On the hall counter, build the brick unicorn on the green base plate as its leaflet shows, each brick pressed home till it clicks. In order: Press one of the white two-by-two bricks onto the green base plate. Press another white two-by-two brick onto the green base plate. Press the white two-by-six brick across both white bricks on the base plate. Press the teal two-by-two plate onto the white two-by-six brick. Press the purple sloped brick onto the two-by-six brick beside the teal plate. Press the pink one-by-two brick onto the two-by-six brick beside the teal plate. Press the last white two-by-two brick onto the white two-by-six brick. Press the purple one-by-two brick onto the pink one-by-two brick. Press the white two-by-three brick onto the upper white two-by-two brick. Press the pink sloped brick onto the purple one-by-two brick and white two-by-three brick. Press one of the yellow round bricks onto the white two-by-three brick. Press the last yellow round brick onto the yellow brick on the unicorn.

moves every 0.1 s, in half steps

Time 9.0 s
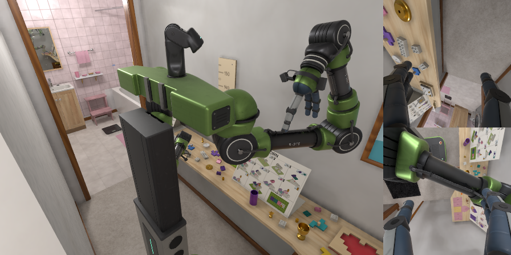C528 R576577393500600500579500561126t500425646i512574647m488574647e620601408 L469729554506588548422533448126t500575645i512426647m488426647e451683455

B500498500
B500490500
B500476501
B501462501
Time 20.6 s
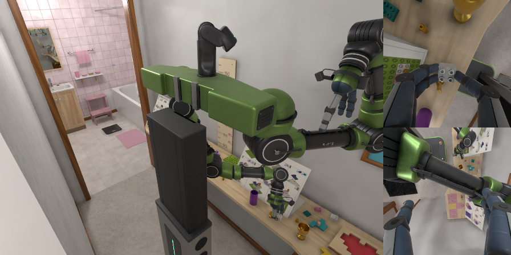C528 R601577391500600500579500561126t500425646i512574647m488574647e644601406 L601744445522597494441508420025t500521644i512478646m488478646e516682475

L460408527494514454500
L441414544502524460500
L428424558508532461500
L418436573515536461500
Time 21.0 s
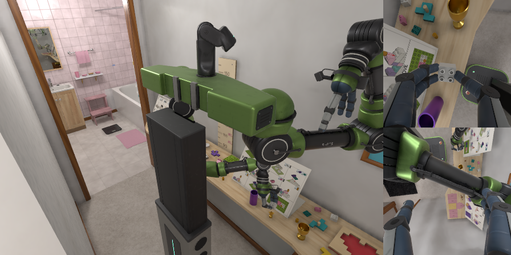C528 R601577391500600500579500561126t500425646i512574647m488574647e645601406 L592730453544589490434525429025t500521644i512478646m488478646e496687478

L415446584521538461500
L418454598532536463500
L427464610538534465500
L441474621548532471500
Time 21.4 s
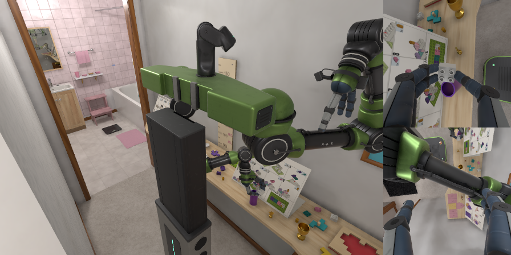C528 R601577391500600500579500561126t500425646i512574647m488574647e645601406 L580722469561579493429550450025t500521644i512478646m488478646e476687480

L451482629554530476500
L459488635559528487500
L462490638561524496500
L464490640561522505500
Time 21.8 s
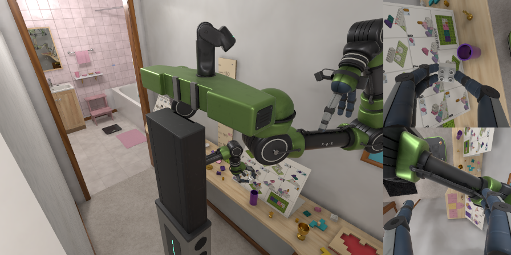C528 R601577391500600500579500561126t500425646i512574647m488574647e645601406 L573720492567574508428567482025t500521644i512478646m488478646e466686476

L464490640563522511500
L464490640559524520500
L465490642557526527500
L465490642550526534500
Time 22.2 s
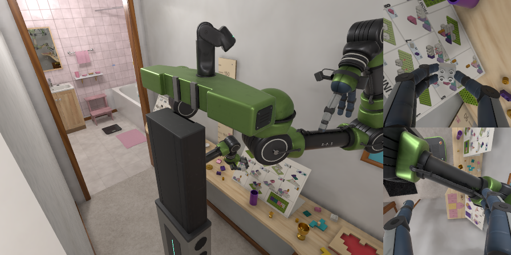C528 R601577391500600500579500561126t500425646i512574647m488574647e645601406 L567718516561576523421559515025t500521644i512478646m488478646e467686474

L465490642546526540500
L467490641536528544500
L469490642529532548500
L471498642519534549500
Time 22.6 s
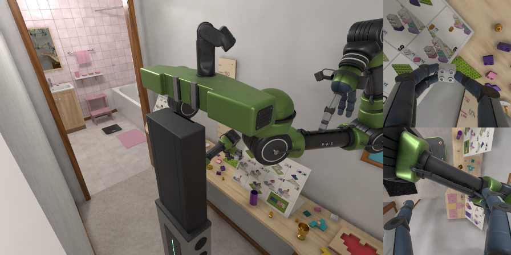C528 R601577391500600500579500561126t500425646i512574647m488574647e645601406 L561717540546584529414533540025t500521644i512478646m488478646e477687476

L477508640513536548500t500478491i500522491m500522491
L485526634506536546500
L496544627498538542500
L507560614493536537500
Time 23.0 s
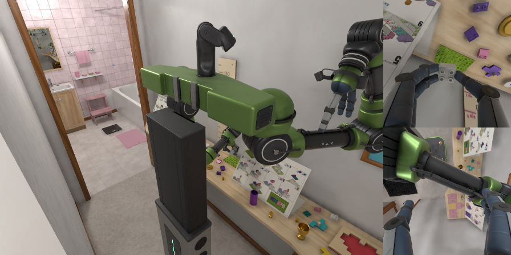C528 R601577391500600500579500561126t500425646i512574647m488574647e645601406 L559722563528593522420510559025t500521644i512478646m488478646e490687485

L514572602488534534500
L520578594485532531500
L521580590482532527500
L520582584476532527500
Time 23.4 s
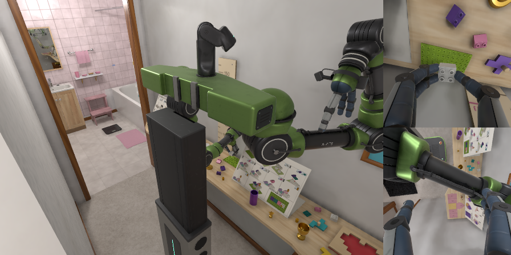C528 R601577391500600500579500561126t500425646i512574647m488574647e645601406 L562736578514599509431503573025t500521644i512478646m488478646e503684498

L519582574473528524500
L514572552478520518500
L506556530487510512500
L500534508
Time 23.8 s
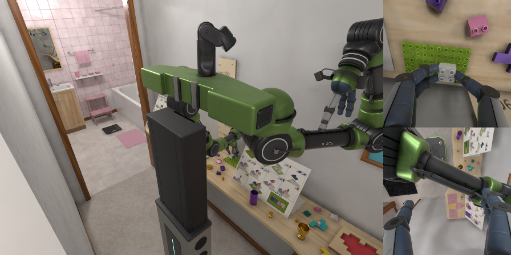C528 R601577391500600500579500561126t500425646i512574647m488574647e645601406 L564748587503600495439506579025t500521644i512478646m488478646e514677512

L498514501
hold
hold
hold
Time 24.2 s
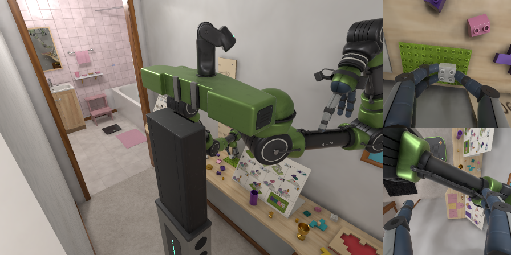C528 R601577391501600500579500561126t500425646i512574647m488574647e645601406 L564749586503600495439506579025t500521644i512478646m488478646e515676513

hold
hold
hold
hold
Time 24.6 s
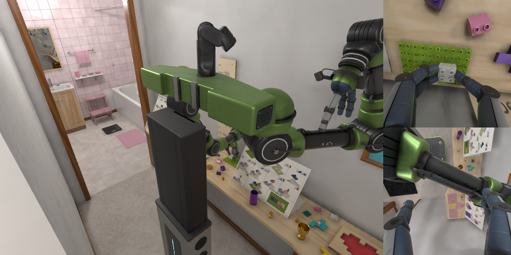C528 R601577391500600500579500561126t500425646i512574647m488574647e645601406 L564749587503600495439506579025t500521644i512478646m488478646e515676513

L498500499
hold
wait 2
L498504499500502500500
L498510499
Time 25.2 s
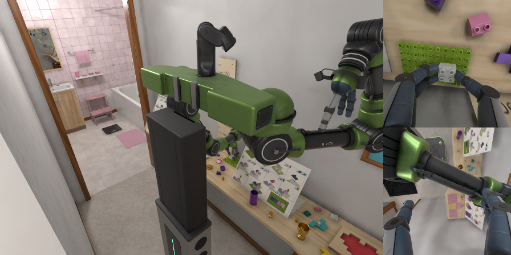C528 R601577391500600500579500561126t500425646i512574647m488574647e645601406 L565749587503600495439506579025t500521644i512478646m488478646e515676513

L496514499502502501500
L498514501
L501512502
L502512501
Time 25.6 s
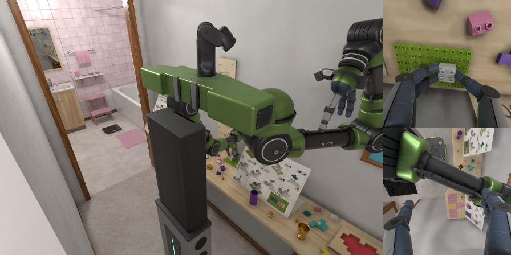C528 R601577391500600500579500561126t500425646i512574647m488574647e645601406 L564752587502600496440504580025t500521644i512478646m488478646e516676513

L500516500
L497520497
L495520495
hold
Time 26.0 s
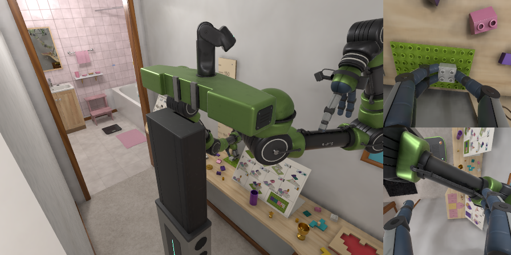C528 R601577390501600500579500561126t500425646i512574647m488574647e645601406 L565753587503600497440504580025t500521644i512479646m488479646e516675514

hold
hold
L495518497
L495522497
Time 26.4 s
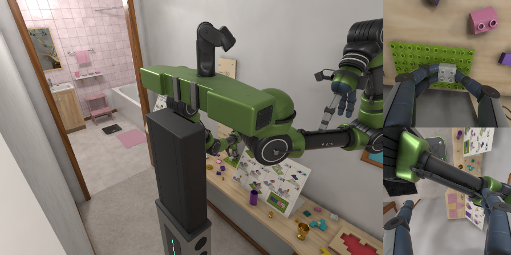C528 R601577391500600500579500561126t500425646i512574647m488574647e644601406 L565753587502600497440504580025t500521644i512479646m488479646e516675514

Lt500475489i500520493m500520493
L495522495
hold
hold
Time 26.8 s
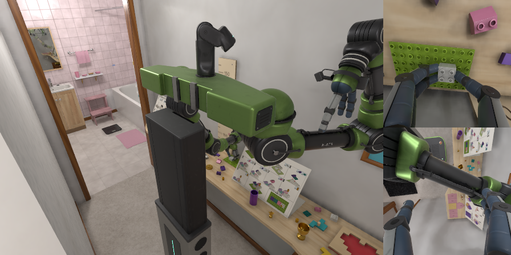C528 R601577390501600500579500561126t500425646i512574647m488574647e644601406 L565754587502600498440503580025t500520643i512478646m488478646e517675514

L495510497
L496502499500500500500
L493500496
L488500493
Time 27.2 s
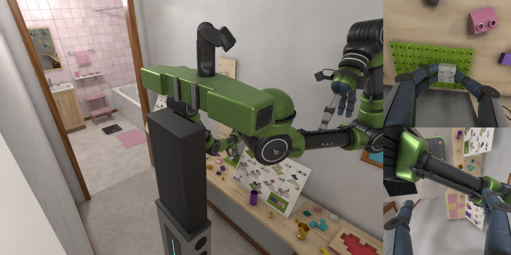C528 R601577391500600500579500561126t500425646i512574647m488574647e644601406 L565753587503600498440503580025t500521643i512478646m488478646e516676513

L482500488
L479502485
L480502487
L485502489
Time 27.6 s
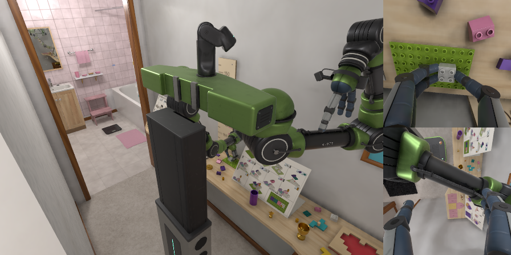C528 R601577391500600500579500561126t500425646i512574647m488574647e645601406 L562753585503600498440503580025t500521643i512478646m488478646e514678511

hold
hold
hold
hold
L495502497
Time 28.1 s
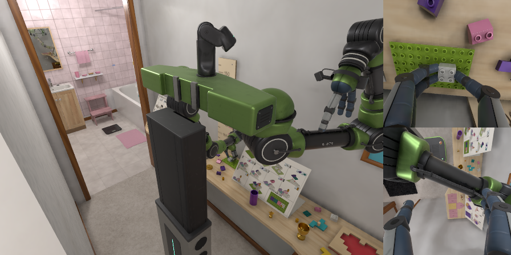C528 R601577391500600500579500561126t500425646i512574647m488574647e645601406 L562753585503600498440503580025t500521643i512478646m488478646e513678510

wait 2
L498500499t500481493i500516495m500516495
L498500501t500494498i500506499m500506499
Lt500501500i500499500m500499500
Lt500502500i500498500m500498500
Lt500502500i500497500m500497500
Lt500502500
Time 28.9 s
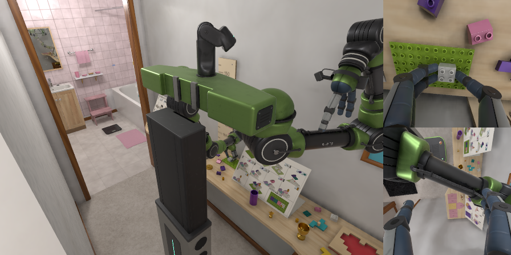C528 R601577391500600500579500561126t500425646i512574647m488574647e645601406 L562753585502600498440503580031t500523644i512475646m488475646e513678510

hold
R496502501498498499500t500504500i500496500m500496500 L498498499
R497514505491490496500t500512500i500488500m500488500 L498482499
R497528511481480492500 L496464493
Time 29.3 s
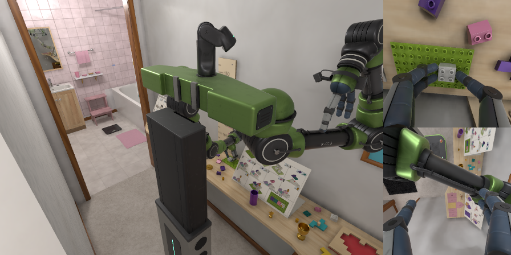C528 R601578391502600497577500563116t500433646i512565647m488565647e644602408 L562752584502600498440503580033t500524644i512474646m488474646e513678510

R499548521467468486500t500511499i500490499m500490499 L489444472500504500500t500502501i500499500m500499500
R501562529458458482500t500511499i500489499m500489499 L478438446500506500500t500500501i500502500m500502500
R511572534453454479500t500511500i500489500m500489500 L466438418501508502500t500497500i500504499m500504499
R520574536452452482500t500512500i500488500m500488500 L459442399502510501500t500499501i500502500m500502500
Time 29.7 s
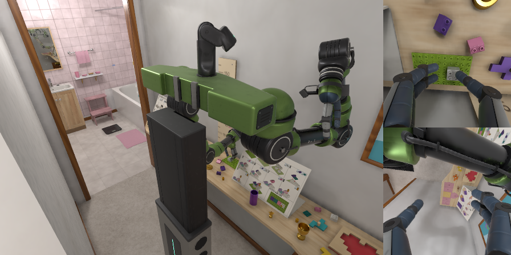C528 R603589396515596476561510579089t500446645i512553646m488553646e633614434 L558742575502600498443502582030t500524644i512476646m488477646e507682502

R534578535451454486500t500513500i500487500m500487500 L458446385502512501500t500494499i500505499m500505499
R546580533452454492500t500512500i500488500m500488500 L459448383502512501500t500501501i500499501m500499501
R558582532453456494500t500512500i500488500m500488500 L465456399501508504500i500499501m500499501
R564580533457458493500t500512500i500488500m500488500 L474466424499506504500
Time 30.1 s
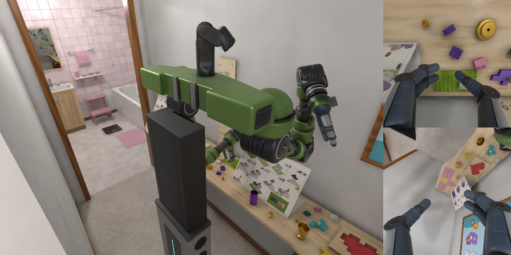C528 R611602401529585455540532586060t500461645i512538647m488538647e610642447 L552733557501600500448500585030t500523645i512477647m488477647e495687488

R567582534459460492500t500504500i500497500m500497500 L485480457499504502500
R567584536463460493500t500515497i500489498m500489498
R565586537467462494500t500502500i500499500m500499500
R562588533472462495500t500514497i500489498m500489498
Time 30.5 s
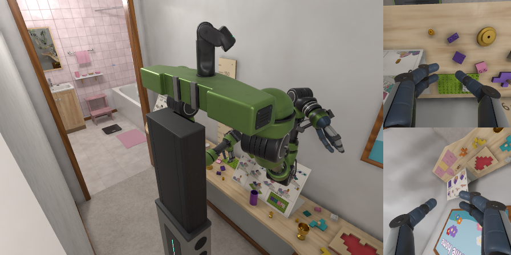C528 R623616408544572446522550584043t500471645i512531646m488531646e591666438 L550732554500600500449500586031t500524645i512476647m488477647e492687485

R559590530476464496500t500497501i500500501m500500501
R559592528481464497500t500497501i500500501m500500501
R559592528486468502500
R557594529491470504500 L499500498
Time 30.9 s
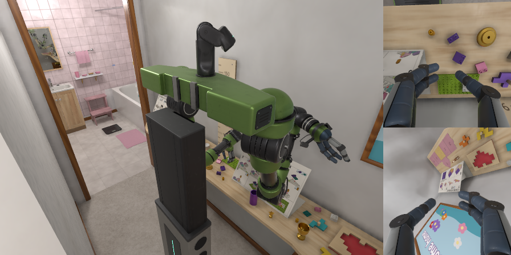C528 R634632413555565448505559580043t500469645i512530647m488530647e577679423 L550732553500600500449500586031t500524645i512476647m488477647e492687485

R553594530494474510500
R551596530498476515500
R547594529501478520500
R545594530506480523500
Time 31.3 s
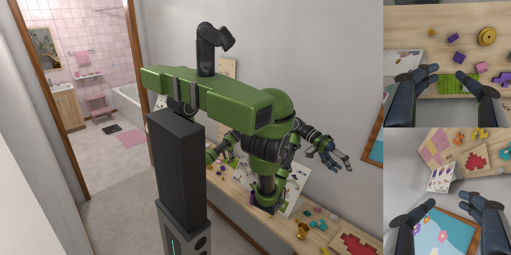C528 R643648419556569455489561579044t500469645i512530647m488530647e571683414 L551732553500600500449500586031t500524645i512476647m488477647e492687486

R543594530509482525500
R544594532509482527500
R544596532510482529500
R543596530511482528500
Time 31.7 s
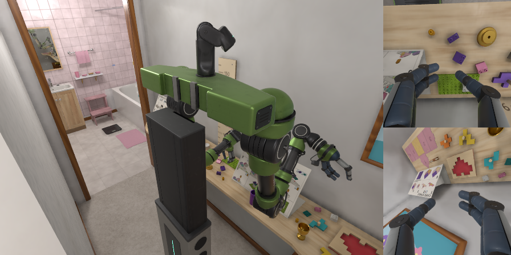C528 R651665425548580463471554579044t500469645i512530647m488530647e571684412 L551732553500600500449500586031t500524645i512476647m488477647e492687486

R543596530511482528500
R543594530513482526500
R541594531513480526500
R542594533512480524500
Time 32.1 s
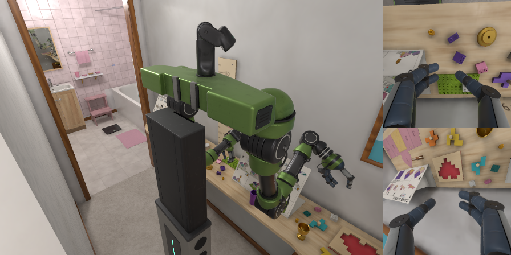C528 R658682431538589474455543579044t500469645i512530647m488530647e572684410 L551732553500600500449500586031t500524645i512476647m488477647e492687486

R541594531512480524500
R544594532514480523500
R543594530516478523500
R544594532516478523500
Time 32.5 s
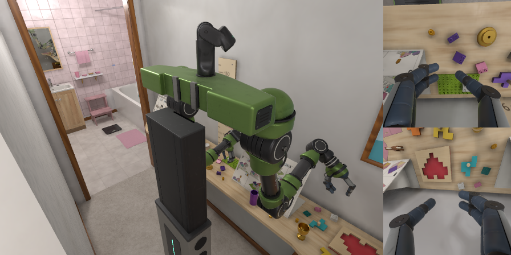C528 R666699437527595484441529575044t500469645i512530647m488530647e575683410 L551732553500600500449500586031t500524645i512476647m488477647e492687486

R543594530516478521500
R544594532516478521500
R544594532518478520500
R543596530517478518500
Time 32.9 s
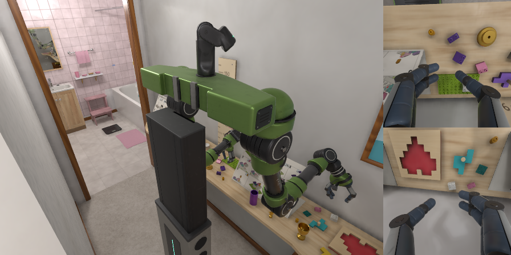C528 R673716443515599496429514569044t500469645i512530647m488530647e580681411 L551732553500600500449500586031t500524645i512476647m488477647e492687485

R541596529517480516500
R536598526516482514500
R528598520513486511500
R520596513510490508500
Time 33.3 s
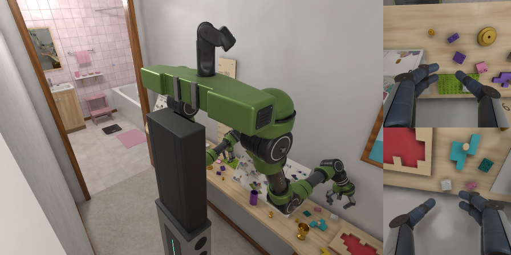C528 R679733447506600505422502562044t500469645i512530647m488530647e586679412 L551732553500600500449500586031t500524645i512476647m488477647e492687485

R510582508505494503500
R503562503
R498534499
R498514499
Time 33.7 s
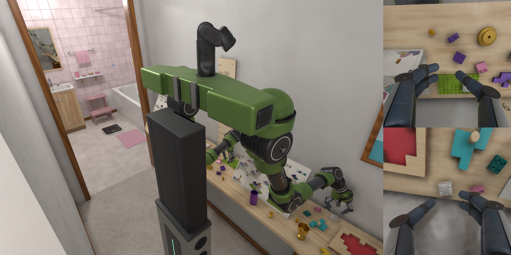C528 R680743448505600507421500561044t500469645i512530647m488530647e588678413 L551732553500600500449500586031t500524645i512476647m488477647e492687485

hold
hold
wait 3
R498496499
hold
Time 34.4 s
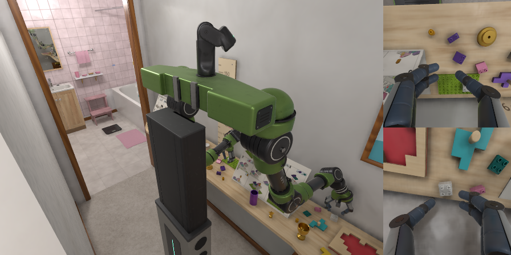C528 R680743448506600507421500561044t500469645i512530647m488530647e588678413 L551732553500600500449500586031t500524645i512476647m488477647e492687485

hold
hold
R497518495
R497538490500498500500
R497556490
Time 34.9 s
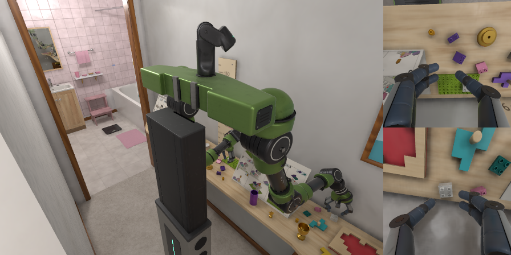C528 R680746448505600507420500561044t500469645i512530647m488530647e587678412 L551732553500600500449500586031t500524645i512476647m488477647e492687485

R498554494
R498540499
R498524501
hold
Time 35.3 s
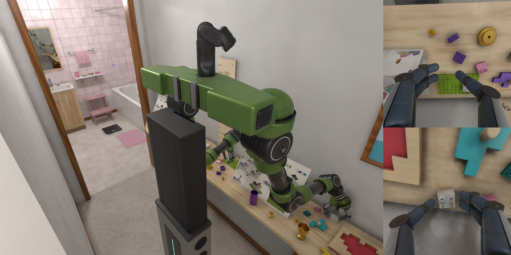C528 R680754447505600507420500560044t500469645i512530647m488530647e589678413 L551732553500600500449500586031t500524645i512476647m488477647e492687485

hold
hold
Rt500504500i500495500m500495500
Rt500512500i500488500m500488500
Rt500512500i500488500m500488500
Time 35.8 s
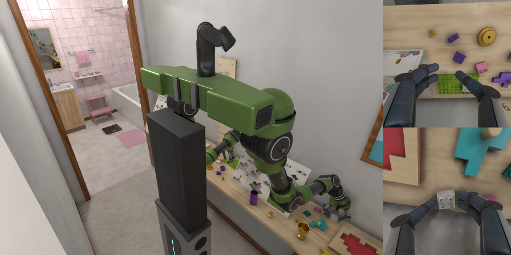C528 R680754447505600507420500560036t500473645i512526647m488526647e589678413 L551732553500600500449500586031t500524645i512476647m488477647e492687485

R498500499t500503499i500497499m500497499
Rt500511496i500491497m500491497
Rt500521491i500484494m500484494
Rt500526488i500479492m500479492
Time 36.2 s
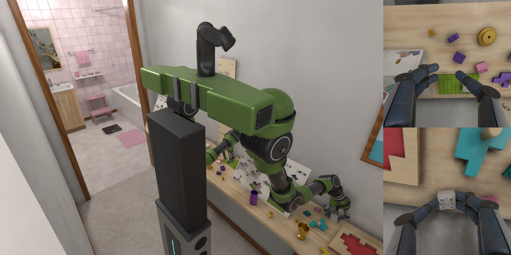C528 R680754447505600507420500560026t500478645i512521646m488521646e589678413 L551732553500600500449500586031t500524645i512476647m488477647e492687485

hold
Ri500478492m500478492
Rt500524490
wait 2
R498480499 L498498499507508494500
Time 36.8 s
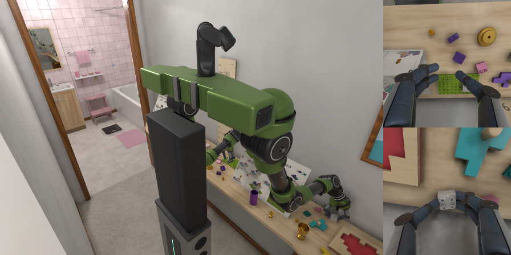C528 R680754447505600507420500560025t500479644i512522646m488522646e589678413 L551732553500600500449500586031t500524645i512476647m488477647e492687485

R491460496502500499500 L497498497513516488500
R470436489510502497500 L495500495522526482500
R444426482515502496500 L495500495529532478500
R419422474523502494500 L495498495528530480500
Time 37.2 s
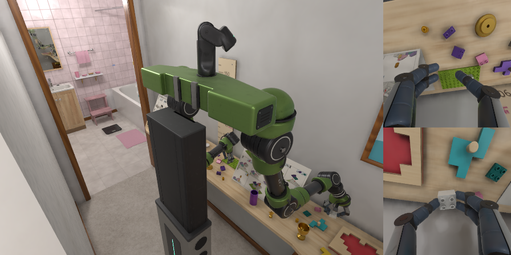C528 R674744445507599512421498561025t500479644i512522646m488522646e582681409 L551732553511599512462493592031t500524645i512476647m488476647e484688479

R404424473527502493500 L495498497525524483500
R394430476529502492500 L498498499514514490500
R388436484529502492500 L498500501507508496500
R379446496527502493500 L500500500
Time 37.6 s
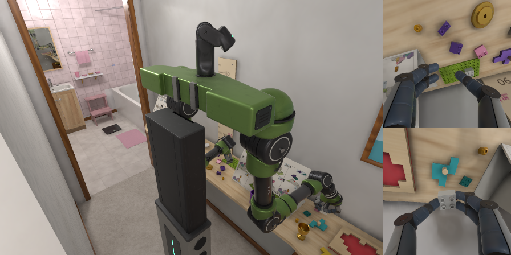C528 R657732442512595528421492561025t500479644i512522646m488521646e562687398 L550732553517597519470487595031t500524645i512476647m488476647e477687474

R373452511525502493500
R365462529523502494500
R364470542519502495500
R363476552517502495500
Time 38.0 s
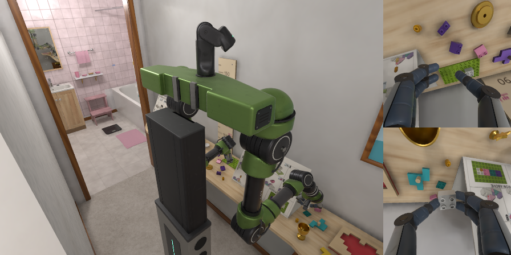C528 R634726447517590540422488561025t500479644i512522646m488522646e544687387 L550732553517597519470487595031t500524645i512476647m488476647e477687474

R364480556515500496500
R364480558516500498500
R364482558516500498500
R368480563516500498500
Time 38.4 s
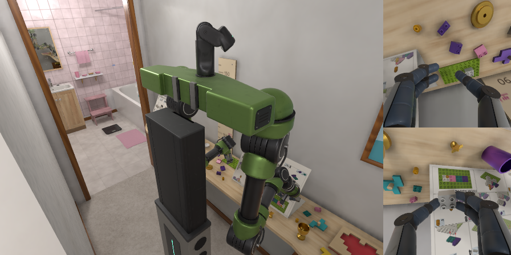C528 R611723457519586547422484560025t500479644i512522646m488522646e537685373 L550732553517597519470487595031t500524645i512476647m488476647e477687474

R373478568516500498500
R385472582512500499500
R397470595510500499500
R413466612
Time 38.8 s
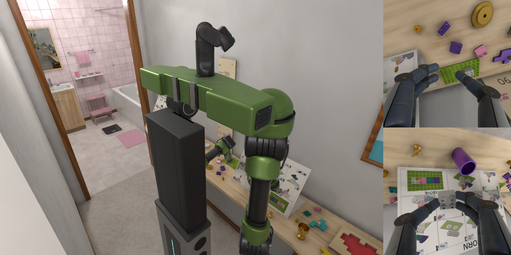C528 R592718471521582553422482560025t500479644i512522646m488522646e545684369 L550732553517597519470487595031t500524645i512476647m488476647e477687474

R427466616
R444468603
R459476579
R477484545
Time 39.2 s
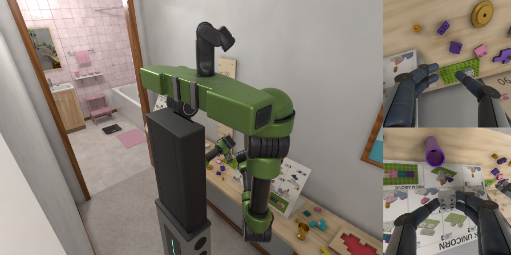C528 R583713488521582553422481559025t500479644i512522646m488522646e551687384 L550732553517597519470487595031t500524645i512476647m488476647e477687474

hold
Rt500523491i500477491m500477491
hold
hold
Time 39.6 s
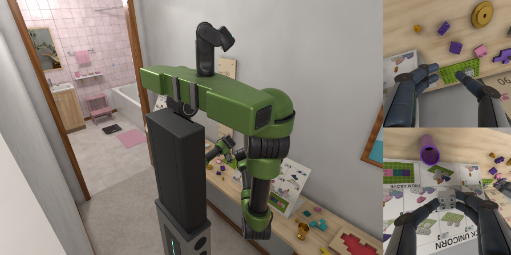C528 R582712489520582554422481559025t500479644i512521646m488521646e551688387 L550732553517597519470487595031t500524645i512476647m488476647e477687474

hold
hold
R498500499
hold
hold
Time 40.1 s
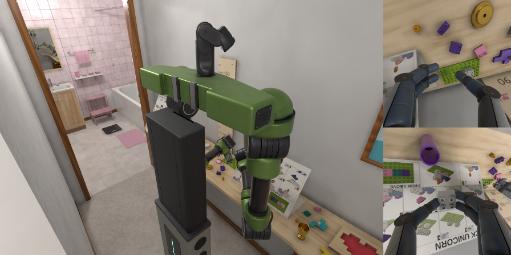C528 R582713489520582554422481559025t500479644i512521646m488521646e551688387 L550732553517597519470487595031t500524645i512476647m488476647e477687474

R499500498 B501502499
B502509498
B503519496
B505530494
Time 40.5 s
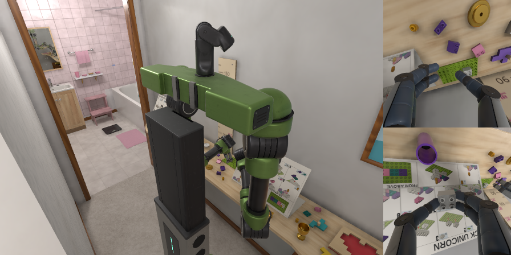C528 R581713492520582554422480560025t500479644i512521646m488521646e549688390 L550732556517597519471486595031t500524645i512476647m488476647e476687478

R493500506499500498500 B508540491
B510548489
B511555488
B511561487
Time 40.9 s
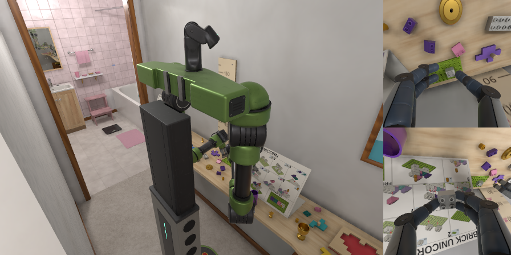C528 R574713509522582553424481562025t500479644i512521646m488521646e540688405 L544732574518597518474487596031t500524645i512476647m488476647e469687495

B512565486
B513567485
B514567485
B514567485
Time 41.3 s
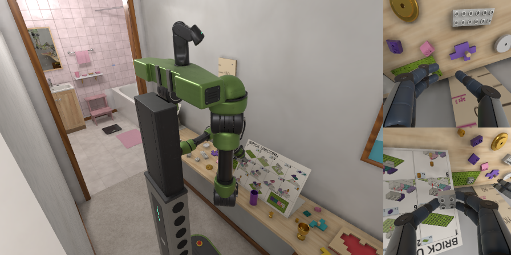C528 R565713531525582552427481565025t500479644i512521646m488521646e527688428 L538732597519597517478487597031t500524645i512476647m488476647e460687521

B513565486
B512561487
B510554488
B509547489
